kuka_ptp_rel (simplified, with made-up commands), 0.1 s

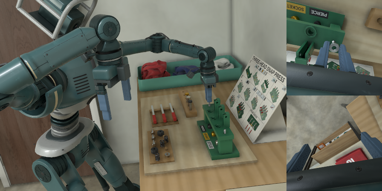R joints 129 57 -100 108 -62 105 -127, 383 -260 410, 0 0 -100, 0 100 0, 110. L joints 80 60 -86 87 85 -85 51, 495 365 154, 0 0 -100, -41 91 0, 21. Torso joints 422. Base. Camera 763 -889 735, -40 83 -39, 92 38 -12

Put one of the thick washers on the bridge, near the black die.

L: PTP_REL {A1 -0.30, A2 -0.17, A3 -0.05, A4 -0.17, A5 -0.15, A6 0.31, A7 0.01}
L: GRIP(18.6)
